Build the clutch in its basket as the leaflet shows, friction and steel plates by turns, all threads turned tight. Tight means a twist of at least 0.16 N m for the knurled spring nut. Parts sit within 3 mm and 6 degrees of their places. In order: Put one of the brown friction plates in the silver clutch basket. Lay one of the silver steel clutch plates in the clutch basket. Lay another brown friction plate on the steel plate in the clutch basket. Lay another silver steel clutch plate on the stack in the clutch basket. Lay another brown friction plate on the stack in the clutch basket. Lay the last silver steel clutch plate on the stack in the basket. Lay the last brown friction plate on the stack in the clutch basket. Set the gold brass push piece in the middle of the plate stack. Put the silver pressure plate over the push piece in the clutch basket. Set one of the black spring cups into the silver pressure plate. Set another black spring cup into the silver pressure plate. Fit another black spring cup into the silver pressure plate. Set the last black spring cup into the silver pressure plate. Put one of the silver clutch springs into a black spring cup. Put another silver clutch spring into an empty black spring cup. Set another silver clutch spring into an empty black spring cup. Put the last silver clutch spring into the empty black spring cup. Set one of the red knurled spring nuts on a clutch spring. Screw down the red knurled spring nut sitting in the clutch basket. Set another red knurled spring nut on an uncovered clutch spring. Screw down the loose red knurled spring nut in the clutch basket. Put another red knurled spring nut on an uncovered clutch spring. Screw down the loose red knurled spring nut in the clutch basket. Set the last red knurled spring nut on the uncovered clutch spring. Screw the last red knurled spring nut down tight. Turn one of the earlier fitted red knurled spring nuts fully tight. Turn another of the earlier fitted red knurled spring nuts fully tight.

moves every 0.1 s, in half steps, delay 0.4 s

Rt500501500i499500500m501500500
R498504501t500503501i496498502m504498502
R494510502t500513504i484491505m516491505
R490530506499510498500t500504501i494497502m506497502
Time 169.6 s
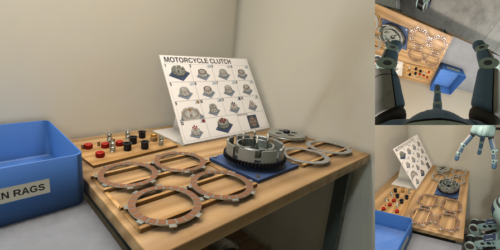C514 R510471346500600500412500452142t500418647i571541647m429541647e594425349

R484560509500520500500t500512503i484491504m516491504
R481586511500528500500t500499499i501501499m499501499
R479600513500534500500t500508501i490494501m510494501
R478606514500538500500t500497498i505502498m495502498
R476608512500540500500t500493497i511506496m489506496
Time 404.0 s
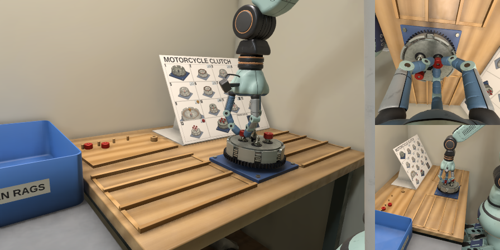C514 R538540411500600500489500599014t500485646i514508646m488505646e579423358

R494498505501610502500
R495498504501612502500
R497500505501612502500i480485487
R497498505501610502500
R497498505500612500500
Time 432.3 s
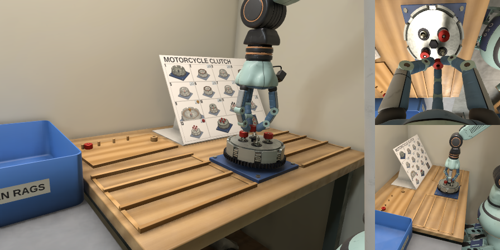C514 R542535403500600500523500403016t500485646i515506646m487509646e586421349

R500500500
Ri489497495m510493494
hold
R501502502
R501504502503500500500
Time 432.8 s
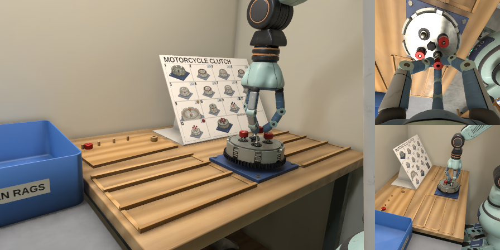C514 R544535402500600500538500408016t500485646i515507646m486509646e586421348

R501506502
R500506500500500500500
R500508500i489497495
R500510500
R500510500
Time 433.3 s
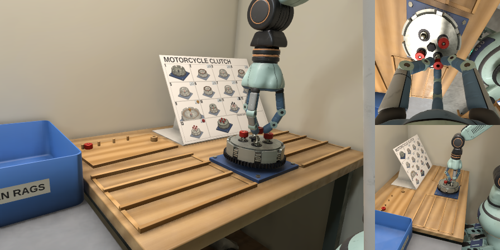C514 R544536403500600501538501408016t500485646i515507646m486508646e586421348

R500508500
R500506500
R500504500
hold
R500502500
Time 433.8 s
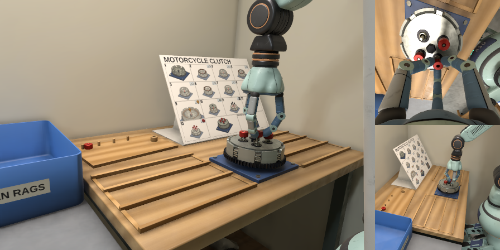C514 R544538403500600500538500408016t500485646i514508646m486508646e585421350

hold
hold
R502500499500546500500
R502500499500592500500
R502500499500610500500
R500500500500612500500
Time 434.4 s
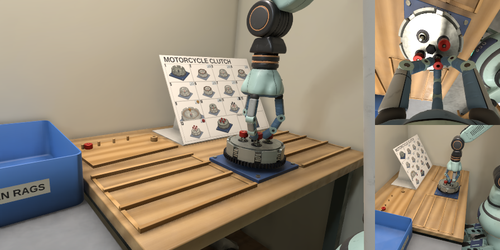C514 R544539403500600500538500408016t500485646i514508646m485508646e585421350

R500500500500610500500
R500500500500610500500
R502500499500610500500
R502500499500612500500
R499500498500610500500t500506497i489497495
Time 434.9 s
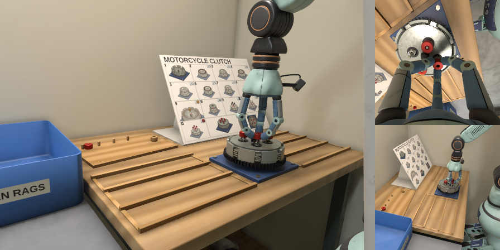C514 R544539402500600500447500415016t500485646i514508646m485508646e585421350

R497500500500610500500
R500500500500610500500
R500500500500610500500
R497500500498612501500
R497500500498612501500
